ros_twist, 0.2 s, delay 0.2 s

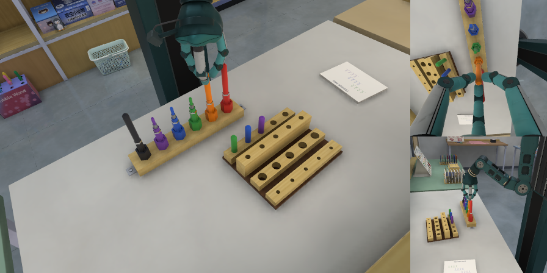R 324 -150 171, 0 0 -100, -75 67 0, 14, tips 0 -15 153, 14 8 153, -13 8 153. Camera 746 -411 546, -56 31 -77, 59 80 -11

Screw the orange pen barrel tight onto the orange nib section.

twist: {linear: {x: 0.000, y: 0.003, z: -0.003}, angular: {x: 0.00, y: 0.00, z: -1.32}}
gripper: {position: 0.000}
thumb: {thumb_x: 0.000, thumb_y: 0.016, thumb_z: -0.008}
index: {index_x: -0.019, index_y: -0.012, index_z: -0.010}
middle: {middle_x: 0.020, middle_y: -0.012, middle_z: -0.010}
